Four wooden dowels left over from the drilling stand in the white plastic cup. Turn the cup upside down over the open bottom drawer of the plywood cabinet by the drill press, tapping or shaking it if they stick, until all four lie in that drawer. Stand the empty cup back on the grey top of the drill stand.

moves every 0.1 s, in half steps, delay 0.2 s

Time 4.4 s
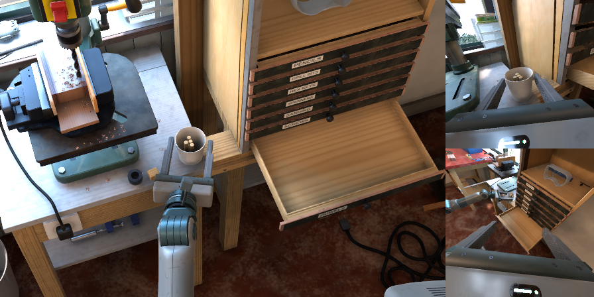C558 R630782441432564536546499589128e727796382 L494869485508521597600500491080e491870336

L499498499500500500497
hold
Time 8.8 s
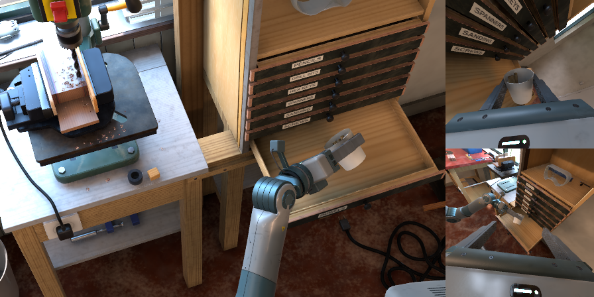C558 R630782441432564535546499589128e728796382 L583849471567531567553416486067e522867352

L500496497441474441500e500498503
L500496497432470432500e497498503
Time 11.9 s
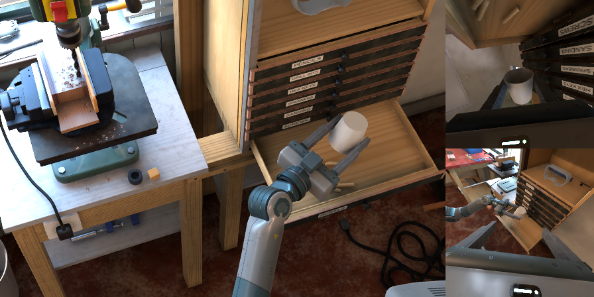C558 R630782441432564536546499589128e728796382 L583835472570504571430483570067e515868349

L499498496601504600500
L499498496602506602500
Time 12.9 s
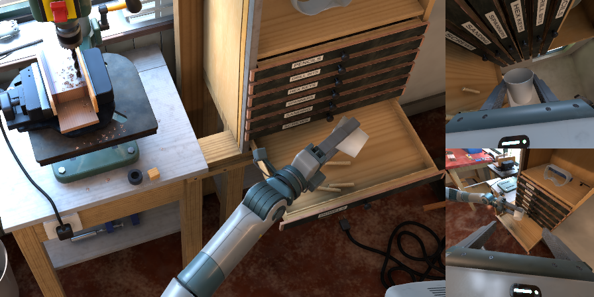C558 R630782441432564536546500589128e728796382 L578836471572506569520403488067e472847361

L361518470525506535500e355370478
L362522471530502532500e376388466
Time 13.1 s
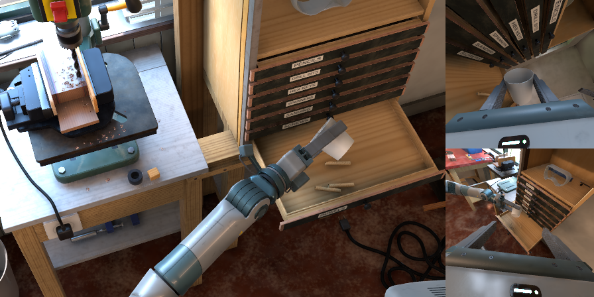C558 R630782441432564535546499589128e728796382 L568837470573511567529406483067e459837361

L365526474535498531500e399410458
L375528481538492528500e423444451
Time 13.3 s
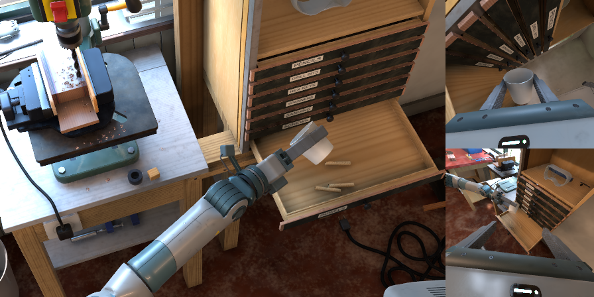C558 R630782441432564535546499589128e727797382 L557839468573513567538411476067e448828358

L383530487540490525500e449478446
L395532497542486524500e472514444
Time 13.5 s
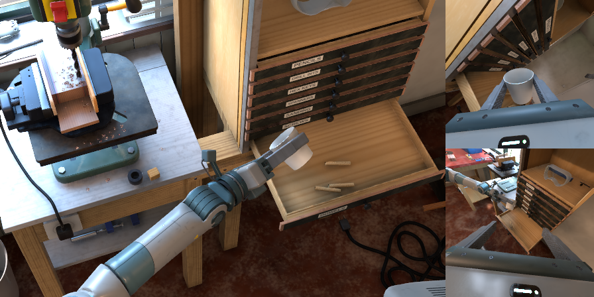C558 R630782441432564536546499589128e727797382 L546841466571513569545417468067e442823354

L401534503542484524500e490540443
L405540510540480525500e504562441
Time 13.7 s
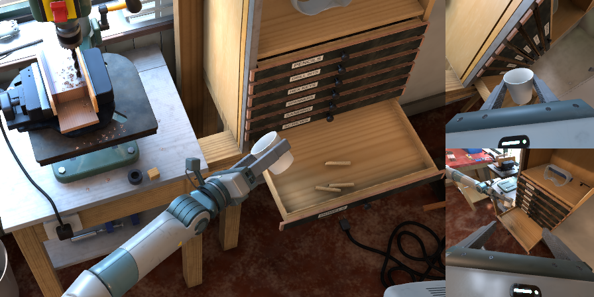C558 R630782441432564536546499589128e727797382 L538844465569510572551423462067e439823350

L415536518538478525500e520572448
L422536525535474525500e535582453
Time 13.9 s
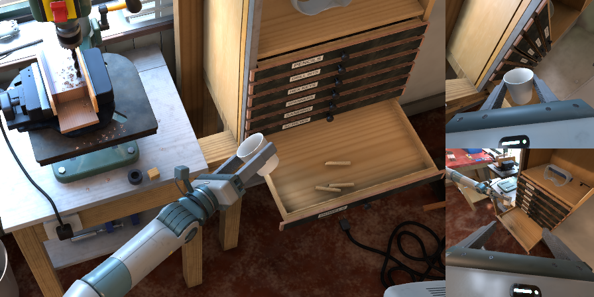C558 R630782441432564535546500589128e727797382 L530847466565506576558432455067e438827345

L426534532530470526500e546588456
L430534536528468529500e559592460
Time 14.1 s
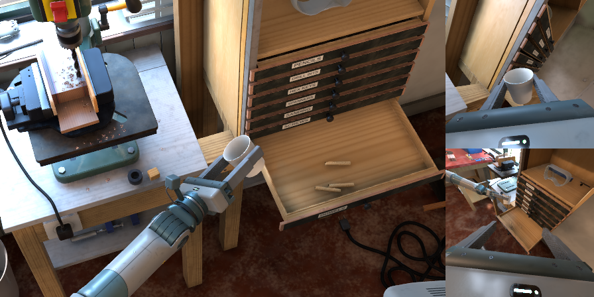C558 R630782441432564535546499589128e727797382 L523849467560502580565441453067e440833341

L430532539522466532500e570594464
L434530541515466533500e581596469
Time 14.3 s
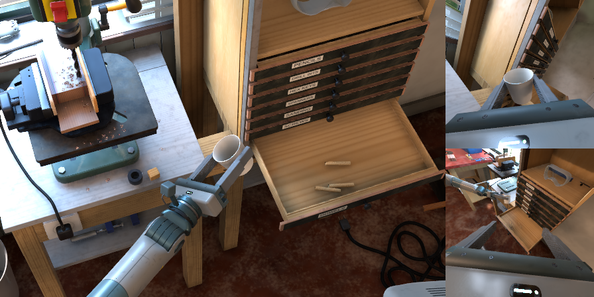C558 R630782441432564536546499589128e727797382 L517852470554499584573450453067e444839338

L437528541510466534500e593594475
L440526541503466535500
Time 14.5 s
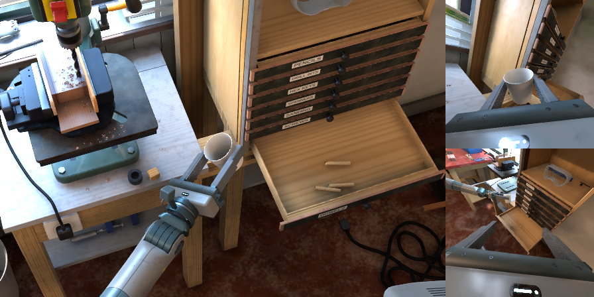C558 R630782441432564535546500589128e727797382 L512855474546498589581460457067e449846335

L442526541499466537500
L445526538492468538500e622578500
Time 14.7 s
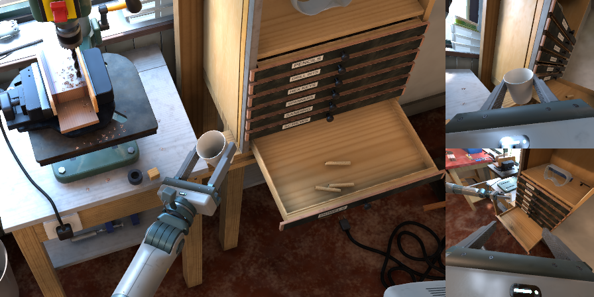C558 R630782441432564535546499589128e727797382 L508857477538500592588469464067e457853334

L448526533488470536500e624568509
L453528526485472534500e617556516
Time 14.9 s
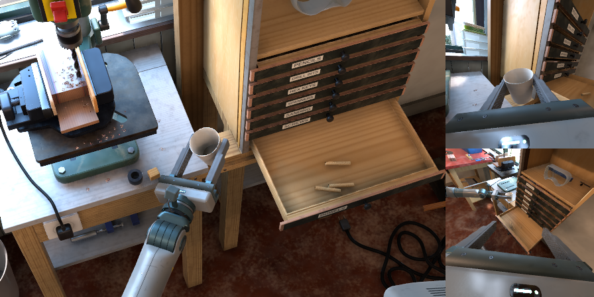C558 R630782441432564535546499589128e727797382 L503859481530504595593478472067e465859333

L460530519484476529500e608544518
L469532513485482522500e593532519
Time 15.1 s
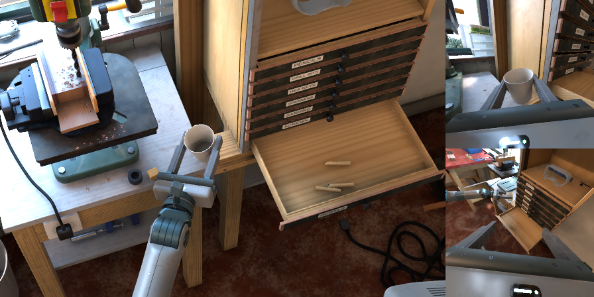C558 R630782441432564535546499589128e727797382 L499861483522509597597487480067e474864334

L479534509487486518500e579524516
L486530505e555516511
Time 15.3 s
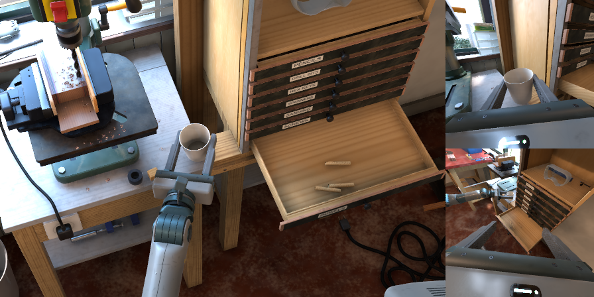C558 R630782441432564535546499589128e727796382 L496864485515515598599494486067e481867335

L493526501
hold
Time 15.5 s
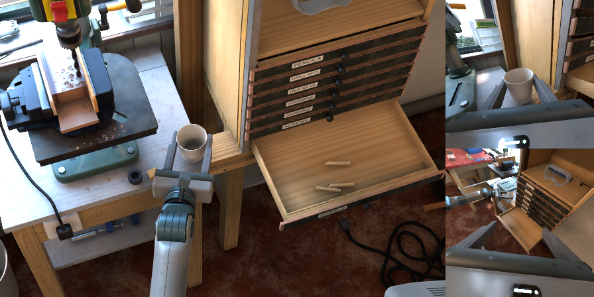C558 R630782441432564535546499589128e727796382 L494867486511519598599498490067e486869336

hold
hold
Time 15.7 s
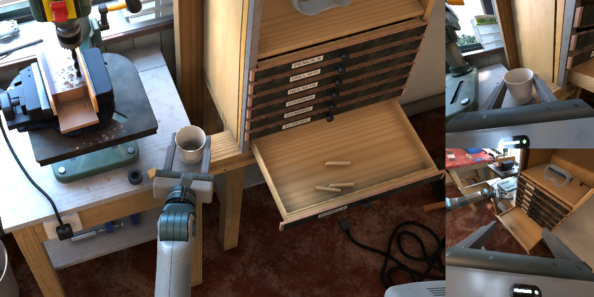C558 R630782441432564535546499589128e727796382 L494869486509521597600500491067e488869336

hold
hold
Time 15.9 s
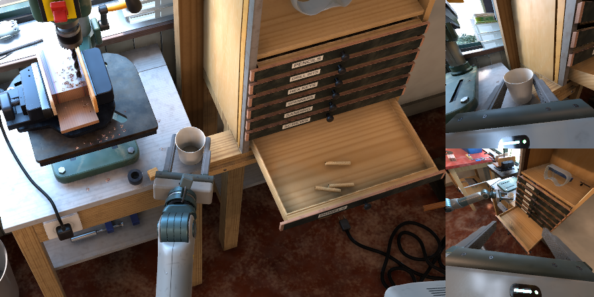C558 R630782441432564536546499589128e727796382 L494869486509521597600500491067e488869336

L499500499499500501525
hold
hold
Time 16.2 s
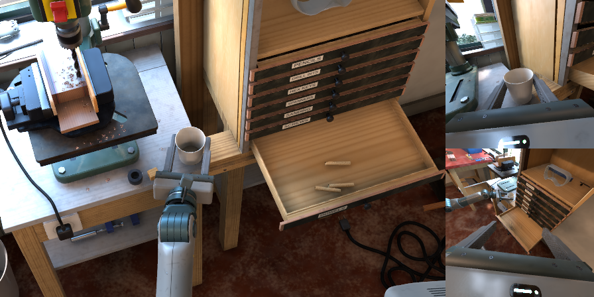C558 R630782441432564536546499589128e727796382 L494869486509521597600500491067e488869336

hold
L500496494501500499520
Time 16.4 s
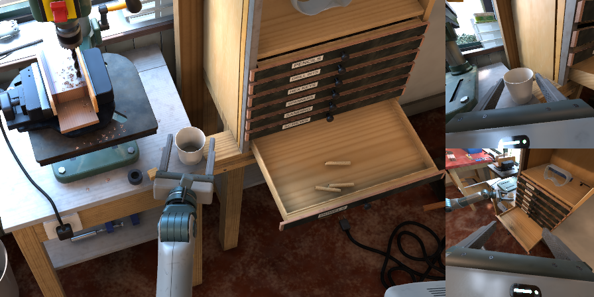C558 R630782441432564536546499589128e727796382 L494870486509521597600500491092e488869336

L498492477
L495488455500500500516
